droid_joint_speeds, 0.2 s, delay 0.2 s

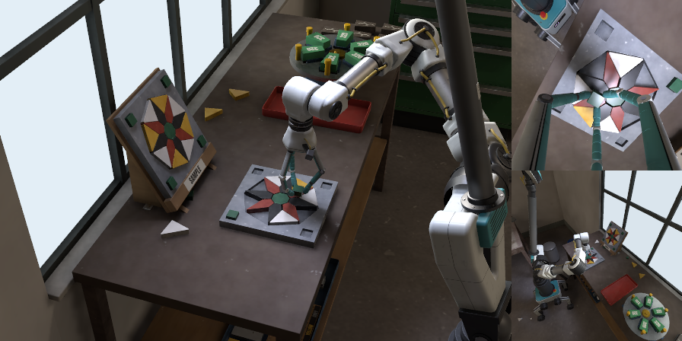R joints 143 35 -104 120 116 -82 64, 564 -66 858, 1 0 -100, 96 27 1, 28, tips 0 -20 199, 18 10 199, -18 10 199. Torso joints 126. Base. Camera -59 1149 1974, 42 -67 -61, -85 -52 -1

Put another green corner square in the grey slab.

[0.04, 0.33, -0.10, 0.22, -0.08, -0.03, -0.07, 0.92, 0.000, 0.000, 0.000, 0.000, 0.000, 0.000, 0.000, 0.000, 0.000, 0.001, 0.000, 0.000, 0.00]
